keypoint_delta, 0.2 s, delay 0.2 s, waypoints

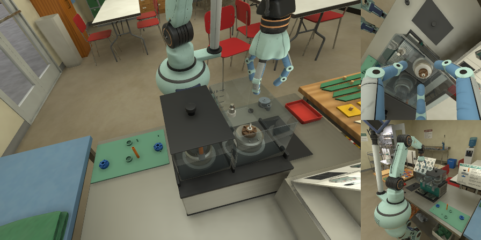R 196 323 444, 1 100 0, 41 0 -91, 64, tips 0 -40 146, 35 20 147, -35 20 146. Base. Camera 1418, -10 70 70, 99 15 0

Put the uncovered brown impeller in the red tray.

R461520429497500501501498493t500500500i499500500m500499500 B500500500
